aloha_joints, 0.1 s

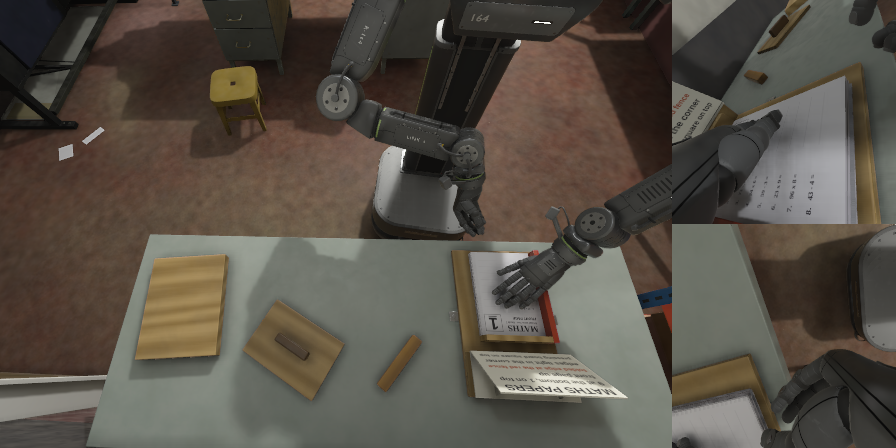R joints 41 27 -83 109 18 -64 -130, 453 31 784, 77 56 -31, -25 -19 -95, 14, tips 13 26 104, 17 53 105, 3 53 106, -11 53 102, -23 55 91. L joints 87 30 -142 85 155 8 -54, 535 142 731, 4 -4 -100, -72 69 -6, 27, tips 47 -87 63, 22 -121 81, 2 -132 81, -15 -122 82, -33 -103 71. Torso joints 717. Base. Camera 795 -216 1484, -40 -11 -91, -18 98 -4
[1.515, 0.528, -2.486, 1.487, 2.712, 0.147, -0.948, 0.34, 0.047, -0.087, 0.063, 0.022, -0.121, 0.081, 0.002, -0.132, 0.081, -0.015, -0.122, 0.082, -0.033, -0.103, 0.071, 0.713, 0.467, -1.447, 1.894, 0.306, -1.115, -2.277, 0.18, 0.013, 0.026, 0.104, 0.017, 0.053, 0.105, 0.003, 0.053, 0.106, -0.011, 0.053, 0.102, -0.023, 0.055, 0.091, 0.717, 0.000, 0.000, 0.000]

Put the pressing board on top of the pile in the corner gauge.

[1.515, 0.528, -2.486, 1.486, 2.713, 0.147, -0.948, 0.32, 0.047, -0.087, 0.063, 0.022, -0.121, 0.082, 0.003, -0.129, 0.085, -0.015, -0.121, 0.082, -0.033, -0.103, 0.072, 0.713, 0.467, -1.446, 1.894, 0.306, -1.114, -2.277, 0.18, 0.013, 0.025, 0.105, 0.017, 0.053, 0.105, 0.003, 0.054, 0.105, -0.011, 0.053, 0.102, -0.023, 0.055, 0.091, 0.717, 0.000, 0.000, 0.000]
